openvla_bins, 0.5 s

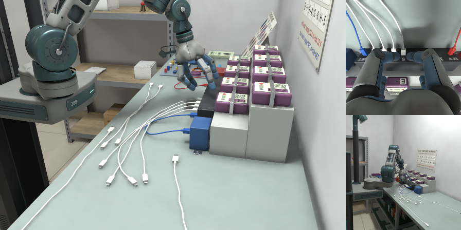R 90 -114 1092, 29 89 35, 83 -42 38, 88, tips 0 -25 157, 24 0 157, 0 83 157, -87 0 158. Base. Camera 1276, -1 -90 -44

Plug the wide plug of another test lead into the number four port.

106 132 117 127 114 119 120 128 128 128 128 128 128 128 117 128 138 128 128 128 128 128
